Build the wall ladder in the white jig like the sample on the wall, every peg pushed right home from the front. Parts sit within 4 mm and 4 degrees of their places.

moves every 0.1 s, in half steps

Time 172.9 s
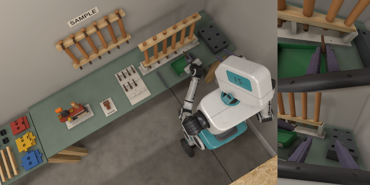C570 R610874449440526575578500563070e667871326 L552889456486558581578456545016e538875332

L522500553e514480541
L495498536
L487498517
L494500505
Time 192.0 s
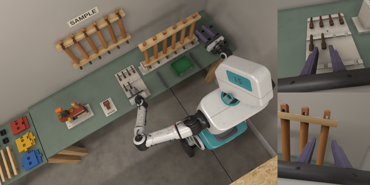C570 R568834479441500580580500559048e634880371 L439898392463564567587499549032e466820281

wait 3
L502500501
hold
L502500501
hold
hold
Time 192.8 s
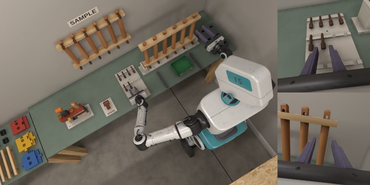C570 R568834479441500580580500559048e634880371 L440898393463564567587499549032e466820281

R491500511 L496504505499500502500
R480500525 L493510512
R467500546 L489514517
R456500560 L488516519
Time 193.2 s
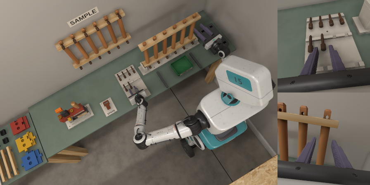C570 R564834485441500580580500559048e631878376 L438900395463565567587500549032e465822283

R451500566 L489514517e497508520
R454500563 L492510514500500503500e497504518
R465500549 L495504509e499504507
R477500533 L499502502500500500500
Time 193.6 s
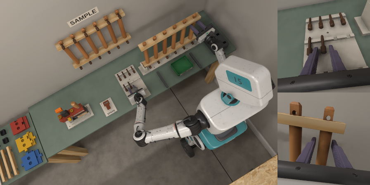C570 R555834498441500580580500559048e624874387 L436903398462564567587501549032e465823287

R489500514
hold
R500500500
R500500500500500500460 L500500500500500500468
R500500500500500500460
R500500500500500500460
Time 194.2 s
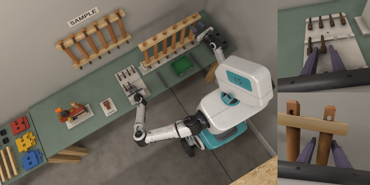C570 R553834500441500580580500559048e623873388 L437903398462564567587500549032e465823287

hold
hold
hold
hold
